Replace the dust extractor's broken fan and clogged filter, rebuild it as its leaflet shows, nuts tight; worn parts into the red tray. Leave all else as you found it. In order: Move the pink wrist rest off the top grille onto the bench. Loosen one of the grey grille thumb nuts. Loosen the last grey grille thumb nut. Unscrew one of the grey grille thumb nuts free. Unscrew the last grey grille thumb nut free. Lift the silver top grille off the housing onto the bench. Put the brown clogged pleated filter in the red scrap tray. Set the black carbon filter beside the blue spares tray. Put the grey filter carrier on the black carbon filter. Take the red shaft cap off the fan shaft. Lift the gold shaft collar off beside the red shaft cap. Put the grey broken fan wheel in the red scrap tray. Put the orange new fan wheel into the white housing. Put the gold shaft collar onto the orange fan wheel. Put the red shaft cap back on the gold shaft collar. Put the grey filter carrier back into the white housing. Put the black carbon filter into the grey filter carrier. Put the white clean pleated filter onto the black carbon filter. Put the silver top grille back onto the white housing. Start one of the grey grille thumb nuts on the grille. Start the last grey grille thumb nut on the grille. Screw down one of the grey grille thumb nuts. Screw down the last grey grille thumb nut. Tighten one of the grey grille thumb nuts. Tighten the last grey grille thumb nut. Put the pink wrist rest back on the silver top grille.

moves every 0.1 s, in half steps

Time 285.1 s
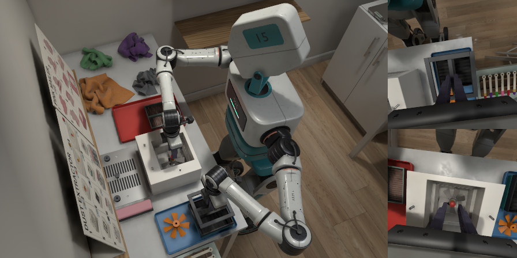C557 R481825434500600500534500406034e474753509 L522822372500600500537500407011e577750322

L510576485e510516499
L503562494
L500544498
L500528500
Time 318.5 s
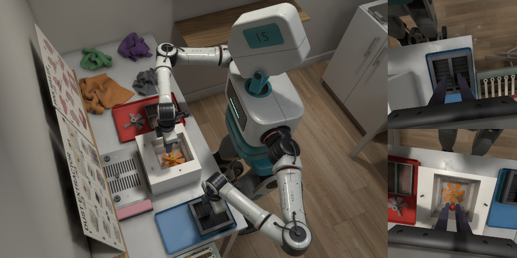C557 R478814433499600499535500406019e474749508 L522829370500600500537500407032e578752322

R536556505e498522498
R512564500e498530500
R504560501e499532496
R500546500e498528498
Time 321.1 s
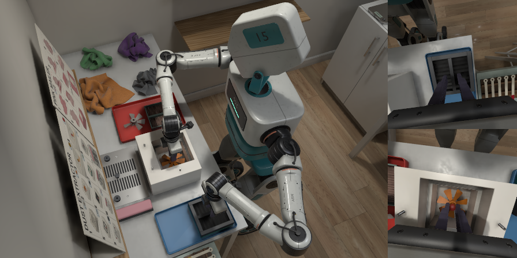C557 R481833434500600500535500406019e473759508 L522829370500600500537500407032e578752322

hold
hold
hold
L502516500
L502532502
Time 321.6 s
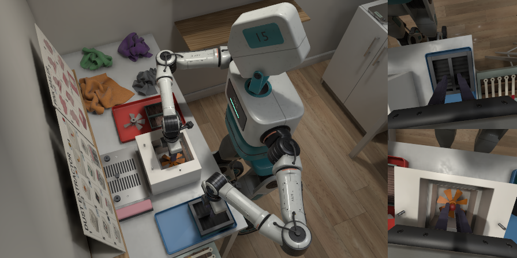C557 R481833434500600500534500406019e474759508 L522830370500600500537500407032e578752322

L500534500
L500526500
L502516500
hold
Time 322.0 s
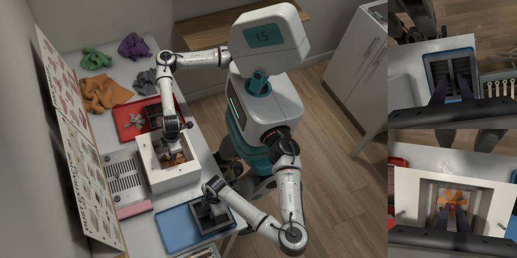C557 R481833434500600500534500406019e474759508 L522836371500600500537500407032e577754322

L500500500
R500496500500500500516 L500500500502500500468
hold
hold
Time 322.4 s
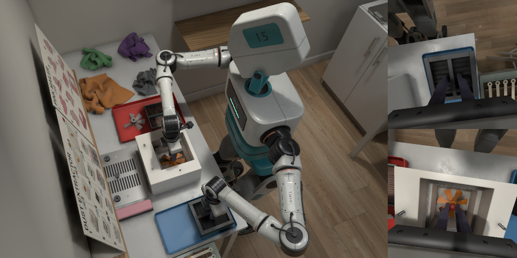C557 R481833434500600500535500406019e474759508 L522836370500600500537500407032e578754322

hold
R500496500
hold
hold
hold
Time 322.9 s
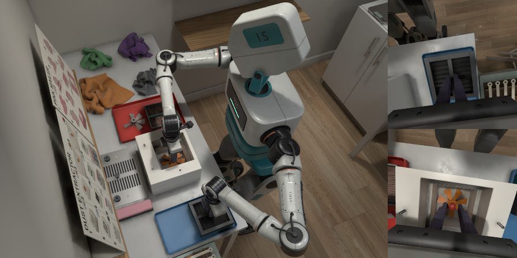C557 R481833434500600500534500406035e474759508 L522836370500600500537500407011e578754322

R500482500 L500478500
R500462500 L500452502
R500444500 L497428506
R500434502 L492414513
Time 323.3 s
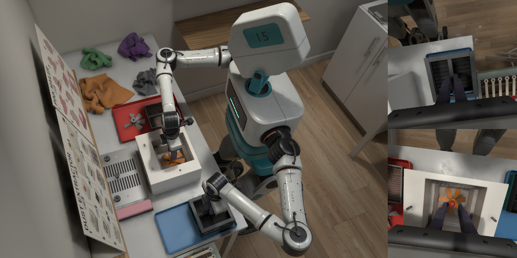C557 R481825434500600500535500406035e473755508 L522827371500600500537501407011e579752322

R495420503 L480412530500502500500
R488416511500500500503 L467422548e436452513
R465438532 L457444567
R444468555 L449466578
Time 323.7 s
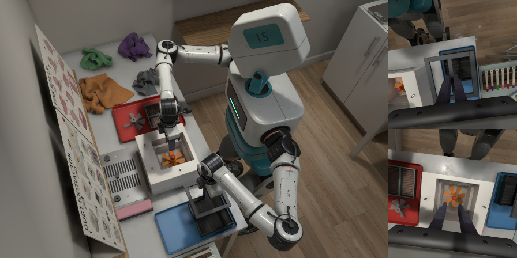C557 R477809437499600500535500406035e474747512 L516810381500600500536500407011e565742325

R432488565 L444484585500502500500
R430498567 L444494587e398466553
R430500567 L444498585
R430500569 L442500585
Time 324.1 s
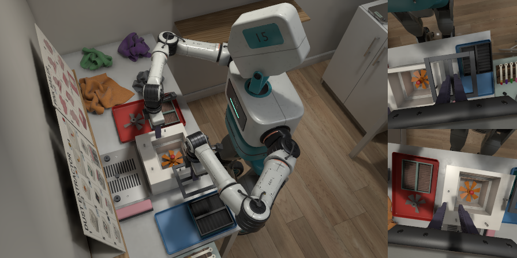C557 R462807452500600500535500406038e474748526 L503808400501600499535499406011e542735337

R428502567 L442500587
R428502567 L444500585
R433500563e509496536 L442500585502502502500e435490576
R440498558500500502503 L444502583
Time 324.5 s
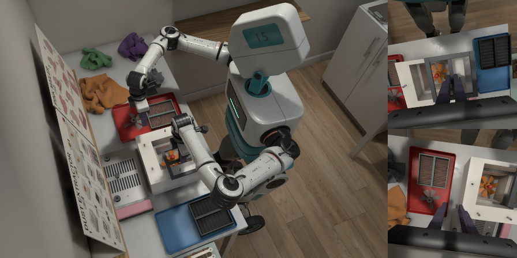C557 R446807467500600500535500406038e476748535 L491808420501600500535499406011e524733353

R453498546 L449512576
R470500530502500500500 L455522564
R484500514 L471532538
L488536513
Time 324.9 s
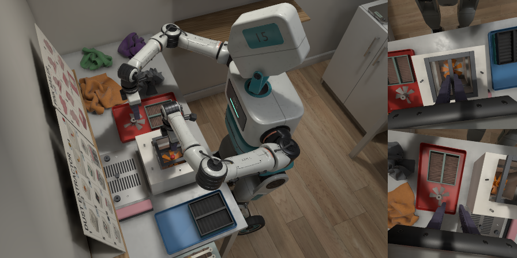C557 R439807474500600500535500406041e477749538 L482812434501600500535499406011e515736367

L496522501
hold
hold
L500500498
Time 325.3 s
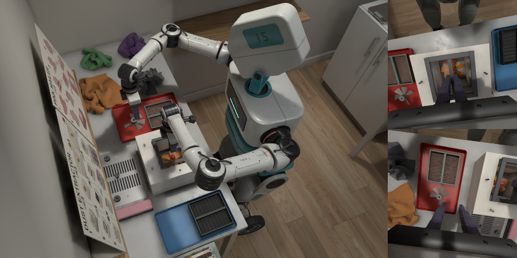C557 R439807474500600500535500406041e477749538 L481815434500600500534500406011e514737367

L500504498
L498510498
L498512500
L500510500
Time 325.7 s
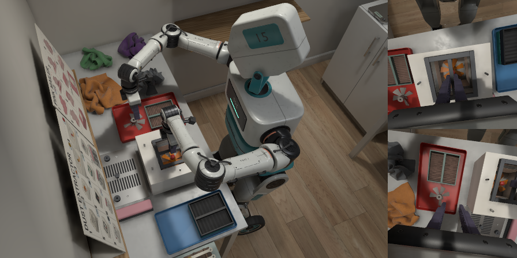C557 R439807474500600500535500406041e477749538 L481817434500600500535500406011e514738367

L500510500
L500512500
L500512500
L500510500
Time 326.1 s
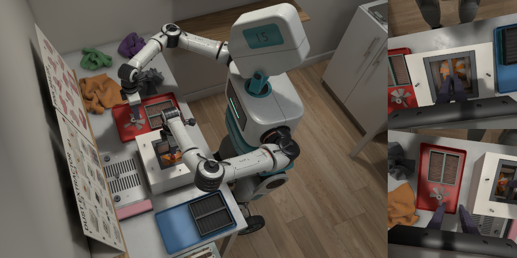C557 R439807474500600500535500406041e477749538 L481820434500600500535500406011e514739367

L500510500
L500510500
L500510500
L500512500
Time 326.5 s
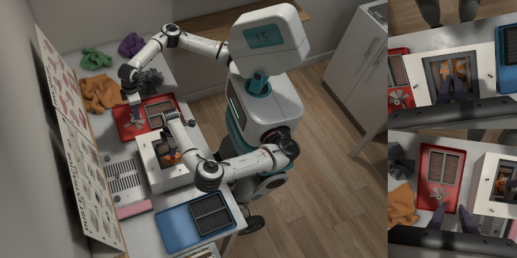C557 R439807474500600500535500406041e477749538 L481822434500600500535500406011e514741367

L500512500
L500510500
L500510500
L500510500
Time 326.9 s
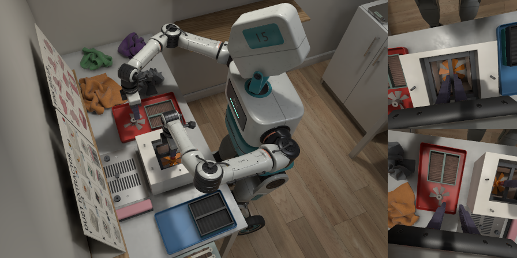C557 R439807474500600500535500406041e477749538 L481825434500600500535500406011e513742367

L500510500
L500510500
L500510500
L500512500
